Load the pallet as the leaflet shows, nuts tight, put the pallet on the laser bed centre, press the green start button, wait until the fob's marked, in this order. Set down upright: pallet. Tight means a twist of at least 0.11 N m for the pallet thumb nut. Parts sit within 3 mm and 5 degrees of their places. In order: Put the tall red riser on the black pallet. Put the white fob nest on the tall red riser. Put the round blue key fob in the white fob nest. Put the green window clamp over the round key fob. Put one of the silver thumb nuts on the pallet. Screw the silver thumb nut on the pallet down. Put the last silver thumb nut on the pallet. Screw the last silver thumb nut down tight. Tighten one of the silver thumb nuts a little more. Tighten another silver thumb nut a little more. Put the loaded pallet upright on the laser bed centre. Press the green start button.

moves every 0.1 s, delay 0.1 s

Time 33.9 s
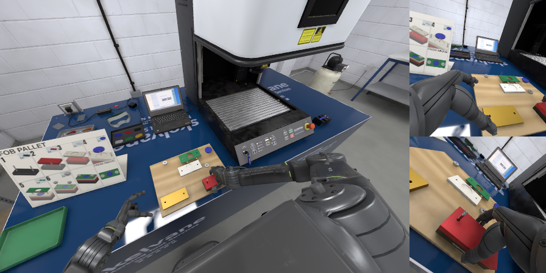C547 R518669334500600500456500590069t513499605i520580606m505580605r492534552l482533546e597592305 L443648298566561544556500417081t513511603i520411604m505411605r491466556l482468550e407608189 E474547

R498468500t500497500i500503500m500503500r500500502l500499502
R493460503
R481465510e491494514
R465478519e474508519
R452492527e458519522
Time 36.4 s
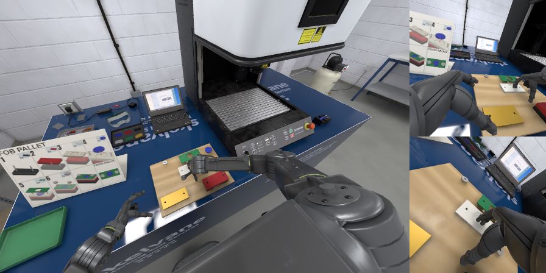C547 R488668342506599489457513589075t513496605i520583606m505583605r492534555l482533550e569603315 L443648298566561544556500417081t513511603i520411604m505411605r491466556l482468550e407608189 E474547

hold
R502501498
R502501496
R503501493
R505501491m500498501
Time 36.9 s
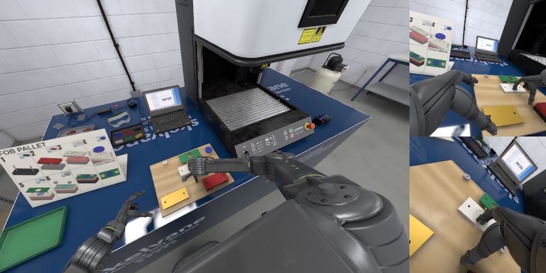C547 R489670342506599489457513589075t513496605i520583606m505584605r492534555l482533550e569603314 L443648298566561544556500417081t513511603i520411604m505411605r491466556l482468550e407608189 E474547

R506500490
R506500490499500500500i500499500m501497501
R504498492
R502496496
R499493503501500501500
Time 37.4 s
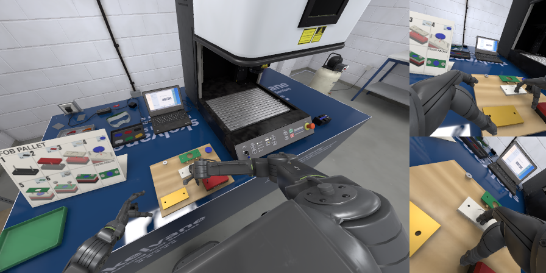C547 R491670338506599488457513589075t513495605i520583606m506583605r492534555l482533550e571604313 L443648298566561544556500417081t513511603i520411604m505411605r491466556l482468550e407608189 E474547

R495490511503500502500m499500500
R491492520506500503500
R487494526507500503500
R487496528508500504500m500501500e487499506
R488497525507500504500e489498505
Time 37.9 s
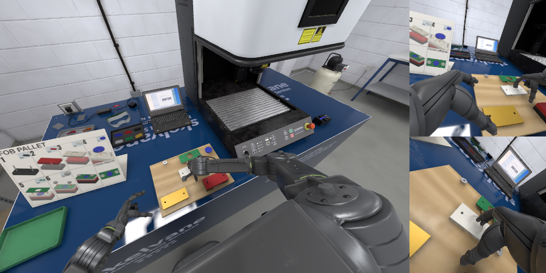C547 R488667344503600493457507590074t513495605i520582606m505582606r492534555l482533550e569603314 L443648298566561544556500417081t513511603i520411604m505411605r491466556l482468550e407608189 E474547

R493498516505500503500
hold
R500499501
hold
hold
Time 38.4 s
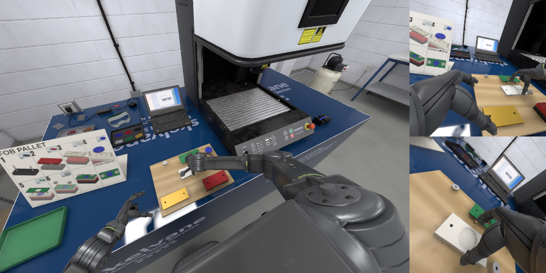C547 R484667351500600500457500590074t513495605i520583606m505583606r492534555l482533550e567603315 L444648298566561544556500417081t513511603i520411604m505411605r491466556l482468550e407608189 E474547

R500507499500498500500
R499514500500496500500
R499518500
R499517499
R500511499
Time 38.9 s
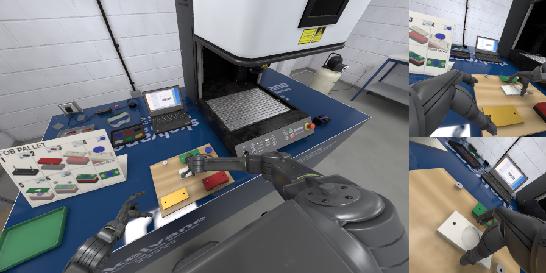C547 R484671351500600500454500589074t513495605i520583606m505583606r492534555l482533550e566604314 L443648298566561544556500417081t513511603i520411604m505411605r491466556l482468550e407608189 E474547

R501505499
R501501499
Rt500502500i500498500m500498500
Rt500508500i500492500m500493500
Rt500511500i500489500m500489500
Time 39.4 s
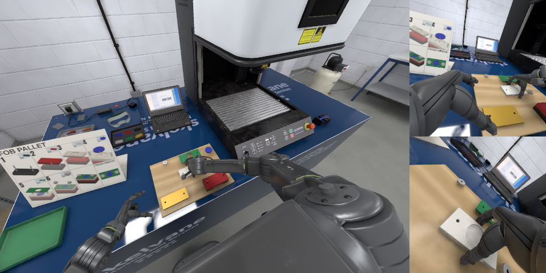C547 R484674351500600500454500589072t513497605i520581606m505582606r492534555l482533550e565605314 L443648298566561544556500417081t513511603i520411604m505411605r491466556l482468550e407608189 E474547

Rt499510500i500491500m500490500
Rt500503500i500499500m500498500
Rt500510500i500496500m500496499r500500498l501500499
Rt501519499i499492500m500493499l501500498
Rt501520498i499490499m500491498r500500497
Rt501521497i499488499m500489498l501500498
Rr500500498l500500498
Rr500500498
Rr500500498l500500498
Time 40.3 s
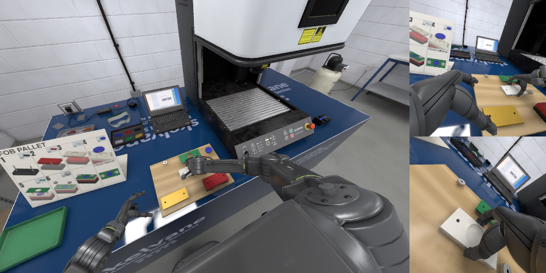C547 R484674351500600500454500589053t513507605i520572605m505573605r492534551l482533546e565605313 L443648298566561544556500417081t513511603i520411604m505411605r491466556l482468550e407608189 E474547

hold
Rr500500498l500501498
R501498499
R501493499
R501486499r499501499l500501499
R504476498
R509466495
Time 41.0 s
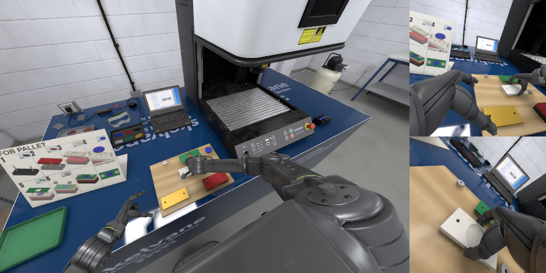C547 R484672351500600500454500589053t513507605i520572605m505573605r492534549l482534544e566605314 L444648298566561544556500417081t513511603i520411604m505411605r491466556l482468550e407608189 E474547

R519461490e526482507
R528460486500501500500r500501499l500501499
R537465482
R542473479500502499500
R546484477
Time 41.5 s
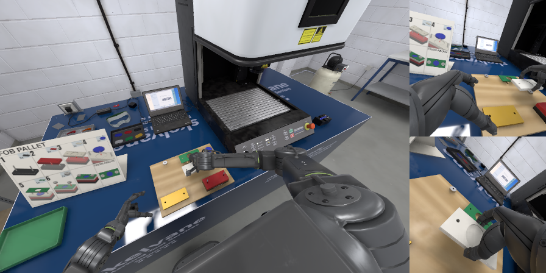C547 R493656347499600501454499589053t513507605i520572605m505573605r491535547l482535543e578597315 L444648298566561544556500417081t513511603i520411604m505411605r491466556l482468550e407608189 E474547

R548493476499502499500
R545498477499502500500
R539501480
R530505484
R522508489
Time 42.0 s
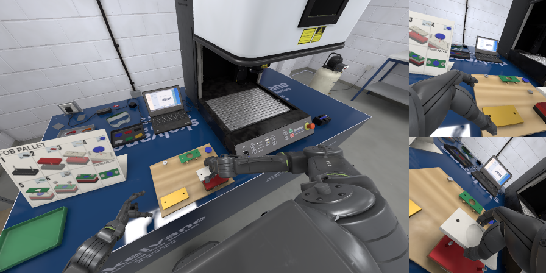C547 R512652337500600501457499590053t513507605i520572605m505573605r491535547l482536543e595589309 L443648298566561544556500417081t513511603i520411604m505411605r491466556l482468550e407608189 E474547

R513506493
hold
hold
hold
R500502499
R500505499
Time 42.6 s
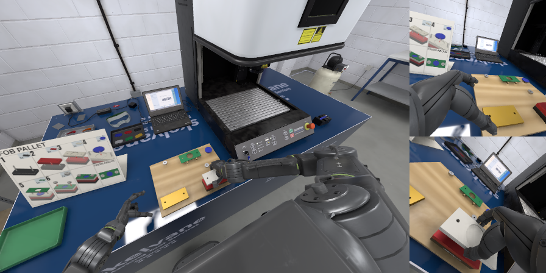C547 R518655334500600500457500590053t513507605i520572605m505573605r491535547l482536543e600586306 L443648298566561544556500417081t513511603i520411604m505411605r491466556l482468550e407608189 E474547

R500507499
R501509499
R501512498
R500516498e495506500
R500517499
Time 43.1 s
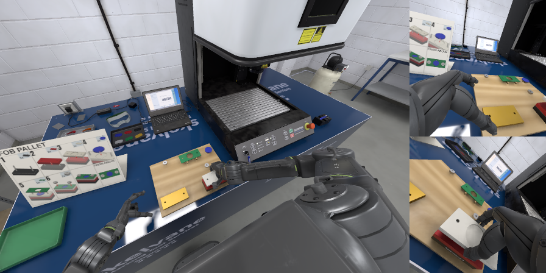C547 R518658334500600500457500590053t513507605i520572605m505573605r491535547l482536543e599588306 L443648298566561544556500417081t513511603i520411604m505411605r491466556l482468550e407608189 E474547

R500517499
R501511499
hold
hold
hold
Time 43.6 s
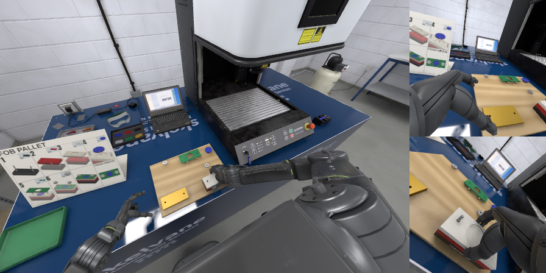C547 R518665334500600500457500590053t513507605i520572605m505573605r491535547l482536543e597591305 L443648298566561544556500417081t513511603i520411604m505411605r491466556l482468550e407608189 E474547

R500500499t501510500i500494500m500495500
Rt499500500i500499500m500499500
Rt500499500i500501500m500501500
Rt500499500i500502500m500502500
Rt500499500i500502500m500502500
Rt500498500i500503500m500503500
Rt500494500i500506500m500506500r500500502l500499503
Ri500505500m500505500r500499503
Rr500497504
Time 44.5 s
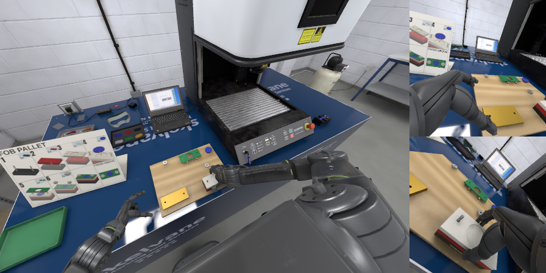C547 R518665334500600500457500590065t513501605i520579605m505578605r492535548l482535544e597591306 L443648298566561544556500417081t513511603i520411604m505411605r491466556l482468550e407608189 E474547

Rr500499505l501499504
R500493499l500499503
R500481499l500500502
R499472505t500504500i500496500m500495500r500500502l500499502
R498469516r500500502l501499502
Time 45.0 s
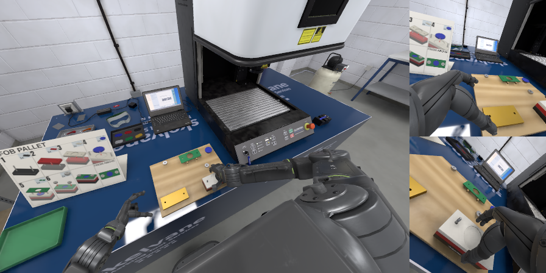C547 R518661334500600500457500590069t513498605i520580605m505580605r492534554l481534548e598590306 L443648298566561544556500417081t513511603i520411604m505411605r491466556l482468550e407608189 E474547

R496475531t500501500i500499500m500499500
R493485544t500509500i500496500m500496500r500500499l501500500
R491495554t500501500i500499500m500499500r500500501
R491501558t500509500i500495500m500494499r500500499l500500499e479501518
R491505559t499497500i500501500m500501500r500500501l500500501
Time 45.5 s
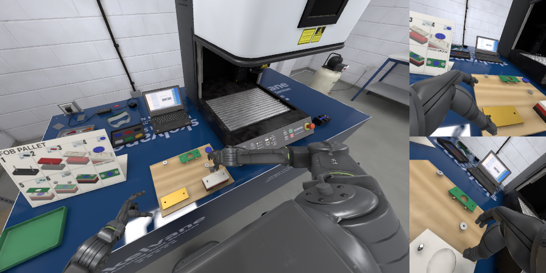C547 R515654352500600500457500590057t513505605i520575605m505575605r492534555l482533550e596586311 L443648299565561544556500417081t513511603i520411604m505411605r491466556l482468550e407608189 E474547

R491509558501500500500i500501500
R491512557
R491513556
R492512550
R494510540
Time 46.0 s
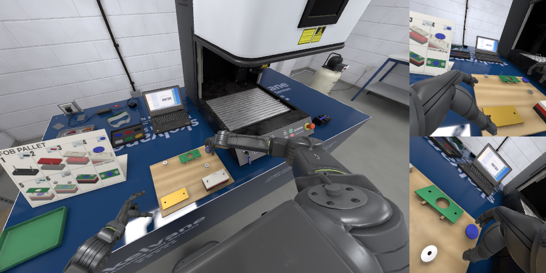C547 R511659378500600499457501590060t512503605i520575605m505575605r492534556l482533551e583589318 L443648298565561544556500417081t513511603i520411604m505411605r491466556l482468550e407608189 E474547

R497507526
R499504513
hold
hold
hold
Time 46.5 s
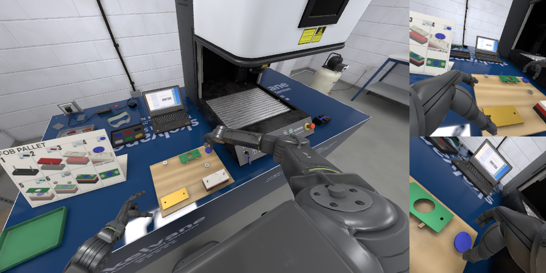C547 R510661387500600500457500590060t512503605i520576605m505575605r492534556l482533551e575590321 L444648298566561544556500417081t513511603i520411604m505411605r491466556l482468550e407608188 E474547

hold
R500509498
R500517498
R500521497
R500519498
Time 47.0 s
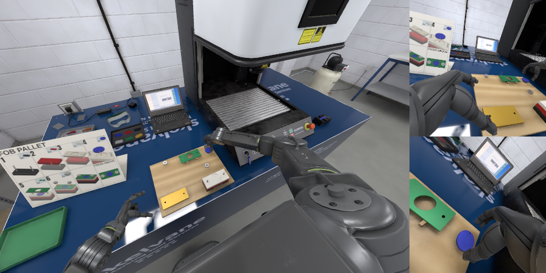C547 R510665387500600500457500590060t512503605i520576605m505575605r492534556l482533551e574592321 L443648298566561544556500417081t513511603i520411604m505411605r491466556l482468550e407608189 E474547

R501517498
R501514499
R501509499
hold
hold
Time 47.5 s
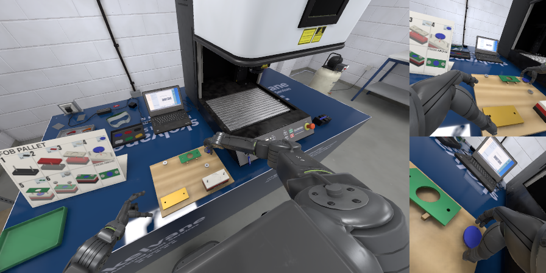C547 R510672386500600500457500590060t512503605i520576605m505575605r492534556l482533551e571595320 L443648298566561544556500417081t513511603i520411604m505411605r491466556l482468550e407608189 E474547

Rt500501500i500497500m500497500
Rt500506500i500492500m500492500
Rt500510500i500490500m500490500
Rt500510500i500495500m500495500
R500499499t500502500i500496500m500496500
Rt500498500i500499500m500499500
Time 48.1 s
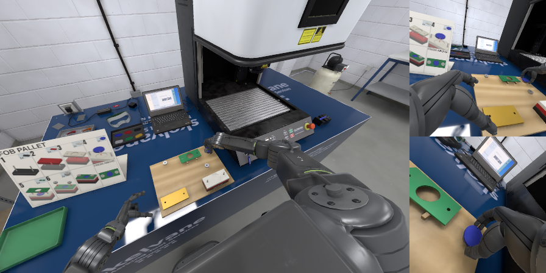C547 R510672386500600500457500590043t512511605i520567605m505567605r492534556l482533551e571595320 L443648298566561544556500417081t513511603i520411604m505411605r491466556l482468550e407608189 E474547

Rt500502500i500497500m500497500r500500499l500500499
Rt501509499i500496499m500496499r500500497l500500498
Rt501512498i500494499m500494498
Rl501500498
Rt500512498i499492499m500493498r500500498l501500498
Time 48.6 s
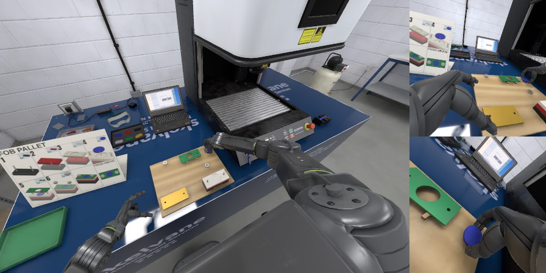C547 R510672386500600500457500590041t513512605i520565605m505565605r492534554l482533549e570595320 L443648298566561544556500417081t513511603i520411604m505411605r491466556l482468550e407608189 E474547

Rm500493499r500500498
Rr500500498l500500498
Rm500494499r500500498l500500498
R500498499
R500494499r500500498l500500498e502495503
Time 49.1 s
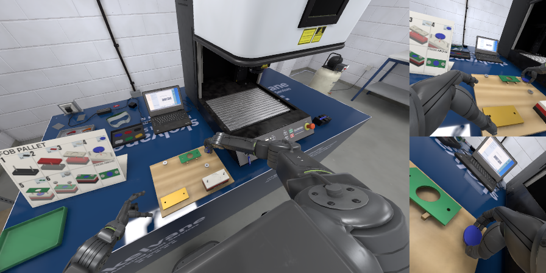C547 R510672386500600500457500590040t512511604i520564605m505564605r492534551l482533546e570595320 L443648298566561544556500417081t513511603i520411604m505411605r491466556l482468550e407608189 E474547

R500487498
R502478493
R503470485r500501498l500501499
R505471471
R506474459
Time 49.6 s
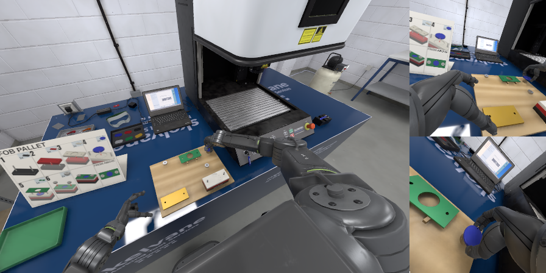C547 R510665384500600501457500590040t512511604i520564605m505564605r492534549l482533544e575592320 L444648298566561544556500417081t513511603i520411604m505411605r491466556l482468550e407608188 E474547

R508478451
R508480449
R508483448t501513499r500501499l500501499
R508486447e525489488
R509491446
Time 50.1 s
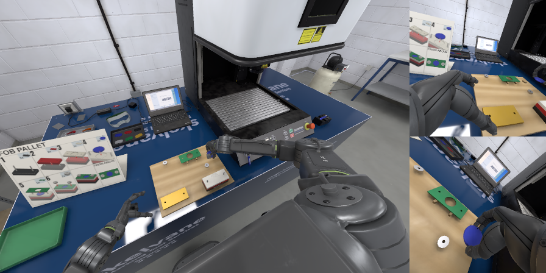C547 R513655365500600501457499590040t512511604i520564605m505564605r492534547l482534543e589588315 L443648298566561544556500417081t513511603i520411604m505411605r491466556l482468550e407608189 E474547

R509495445
R509499445t501511499i499494500m500495499r499501500
R508501448
R506507460i500495499
R504513473t501509499i500495499m500496499
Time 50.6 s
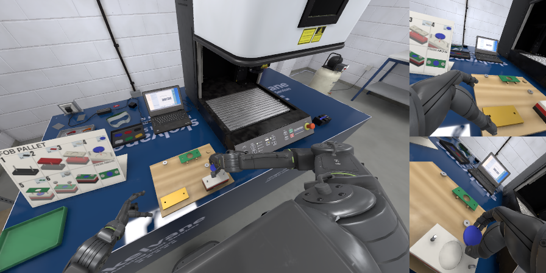C547 R517653341500600501457499590040t512511605i520564606m505564605r491536547l482535543e598585308 L443648298566561544556500417081t513511603i520411604m505411605r491466556l482468550e407608189 E474547

R502518487t501508499i500496499
R501519494r500500501l500500501
R501514498t500510499i499495499
R500506498t500512498i499494499m500495499
Rt501513498m500494499r500500499
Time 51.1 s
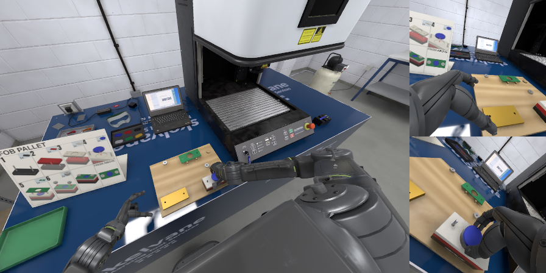C547 R518660335500600500457500590040t513511605i520564605m505564605r491536548l481535543e599589306 L443648299566561544556500417081t513511603i520411604m505411605r491466556l482468550e407608189 E474547

Rl501500499
hold
Rt501511499m500495499
R501501500
R501503499t500510499i500495500r500501500
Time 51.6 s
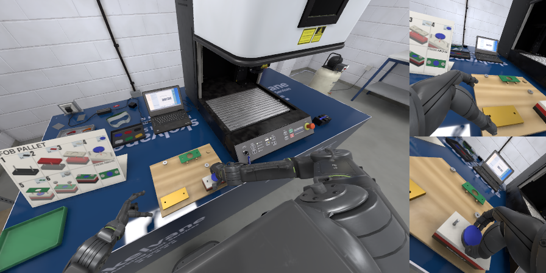C547 R518660335500600500457500590040t513511604i520564605m505564605r491536547l482535543e598589306 L443648298566561544556500417081t513511603i520411604m505411605r491466556l482468550e407608189 E474547

R501505499
R501504499t500507499i500496499m500497499
Rt500502500i499499500m500499500r500499500
Rt500499500i499500500m500501500
Rt500499500i500502500
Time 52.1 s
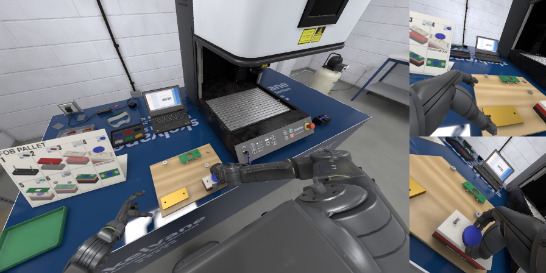C547 R518662335500600500457500590041t513510604i520565605m506564605r492536547l482535543e598590306 L443648299566561544556500417081t513511603i520411604m505411605r491466556l482468550e407608189 E474547

R500501499t500499500i500502500m500502500
Rt500498500i500503500m500503500
Rt500495500i500507500m500509500r500500501l500499501
Rt500496500i500509500m500510500r500498502l500499503
Rt500498500i500509500m500509500r500499505
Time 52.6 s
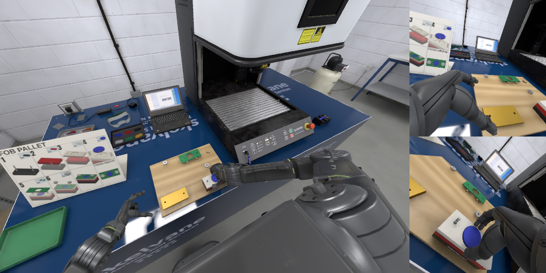C547 R518662335500600500457500590050t513506604i520569605m505569605r492535547l482534543e598590306 L443648299566561544556500417081t513511603i520411604m505411605r491466556l482468550e407608189 E474547

Ri500502500m500504500r500499503l500499505
R501499499t500501500m500499500r500500503l500500503
Ri500498500r500501503l500500503
Rm500498500
Rr500500503
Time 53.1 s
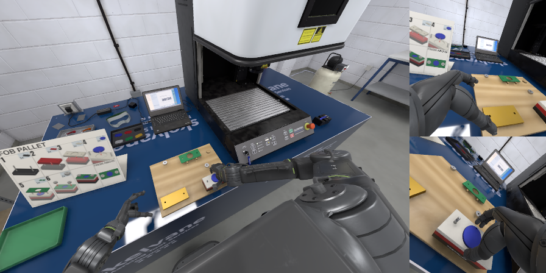C547 R518662335500600500457500590055t512506604i520573605m506574605r492534553l482534548e598590305 L443648298566561544556500417081t513511603i520411604m505411605r491466556l482468550e407608189 E474547

hold
Rl501500501
R500497499
R500488499
R498478502t500497500i500503500m500502500l500499501
R488475512t500491500i500508500m500508500e494494511
R477480523t500490500i500509500m500509500e483501517
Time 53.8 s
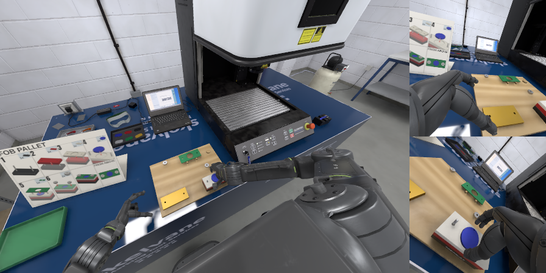C547 R518659335500600500457500590055t512506604i520573605m506573605r492534555l482533550e599588306 L443648298566561544556500417081t513511603i520411604m505411605r491466556l482468550e407608189 E474547

R467488534e472509520
R462495540i500503500e465513520
R460500542e460515519
R460504542e458514518
R461508541e456513516
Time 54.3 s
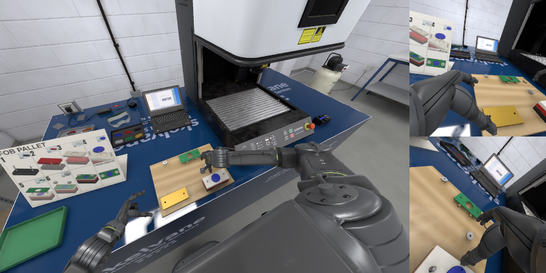C547 R505654349500600500457501590074t512496604i520583605m506582605r492534555l482533550e587591314 L443648298565561544556500417081t513511603i520411604m505411605r491466556l482468550e407608189 E474547

R462511541e453512515
R462514541e451510513
R464514539
R470512532
R477508524
